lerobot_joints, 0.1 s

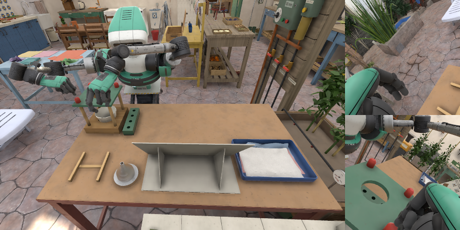R joints 112 66 -77 85 147 -98 -63, 457 -253 268, -14 28 -95, -15 94 30, 0, tips 21 44 80, 17 48 125, 6 44 75, -10 40 66, -22 38 59. L joints 140 21 -106 74 104 -52 26, 651 -20 326, 18 -12 -98, -84 49 -21, 43, tips 15 -18 124, 24 -76 126, 6 -76 126, -10 -40 66, -22 -40 59. Torso joints 163. Base. Camera 1163 283 696, -77 -3 -63, -2 100 -3
{"right_j1.pos": 112.3, "right_j2.pos": 66.3, "right_j3.pos": -77.0, "right_j4.pos": 85.0, "right_j5.pos": 147.1, "right_j6.pos": -98.1, "right_j7.pos": -63.3, "right_grip.pos": 0, "right_thumb_x.pos": 21.4, "right_thumb_y.pos": 44.0, "right_thumb_z.pos": 80.3, "right_index_x.pos": 17.5, "right_index_y.pos": 48.1, "right_index_z.pos": 124.7, "right_middle_x.pos": 5.8, "right_middle_y.pos": 43.9, "right_middle_z.pos": 74.7, "right_ring_x.pos": -10.1, "right_ring_y.pos": 40.2, "right_ring_z.pos": 66.0, "right_little_x.pos": -22.4, "right_little_y.pos": 38.4, "right_little_z.pos": 59.5, "left_j1.pos": 139.5, "left_j2.pos": 20.9, "left_j3.pos": -105.6, "left_j4.pos": 73.6, "left_j5.pos": 103.6, "left_j6.pos": -52.0, "left_j7.pos": 25.7, "left_grip.pos": 44, "left_thumb_x.pos": 15.0, "left_thumb_y.pos": -18.0, "left_thumb_z.pos": 124.4, "left_index_x.pos": 23.8, "left_index_y.pos": -75.6, "left_index_z.pos": 125.8, "left_middle_x.pos": 6.3, "left_middle_y.pos": -75.7, "left_middle_z.pos": 125.9, "left_ring_x.pos": -9.9, "left_ring_y.pos": -40.3, "left_ring_z.pos": 66.1, "left_little_x.pos": -21.8, "left_little_y.pos": -39.6, "left_little_z.pos": 59.4, "t1.pos": 162.7, "forward.pos": 0.0, "left.pos": 0.0, "turn_left.pos": 0.0}

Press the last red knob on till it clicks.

{"right_j1.pos": 111.6, "right_j2.pos": 66.6, "right_j3.pos": -77.2, "right_j4.pos": 85.3, "right_j5.pos": 146.8, "right_j6.pos": -97.9, "right_j7.pos": -64.0, "right_grip.pos": 0, "right_thumb_x.pos": 21.8, "right_thumb_y.pos": 43.5, "right_thumb_z.pos": 80.8, "right_index_x.pos": 17.5, "right_index_y.pos": 48.2, "right_index_z.pos": 124.7, "right_middle_x.pos": 5.7, "right_middle_y.pos": 43.6, "right_middle_z.pos": 75.4, "right_ring_x.pos": -10.1, "right_ring_y.pos": 40.1, "right_ring_z.pos": 66.5, "right_little_x.pos": -22.4, "right_little_y.pos": 38.4, "right_little_z.pos": 59.4, "left_j1.pos": 139.5, "left_j2.pos": 20.9, "left_j3.pos": -105.6, "left_j4.pos": 73.6, "left_j5.pos": 103.6, "left_j6.pos": -52.0, "left_j7.pos": 25.7, "left_grip.pos": 44, "left_thumb_x.pos": 15.2, "left_thumb_y.pos": -18.8, "left_thumb_z.pos": 124.4, "left_index_x.pos": 23.7, "left_index_y.pos": -75.7, "left_index_z.pos": 125.8, "left_middle_x.pos": 6.3, "left_middle_y.pos": -75.7, "left_middle_z.pos": 125.8, "left_ring_x.pos": -9.9, "left_ring_y.pos": -40.3, "left_ring_z.pos": 66.1, "left_little_x.pos": -21.6, "left_little_y.pos": -39.6, "left_little_z.pos": 59.5, "t1.pos": 162.7, "forward.pos": -0.1, "left.pos": 0.0, "turn_left.pos": 0.0}
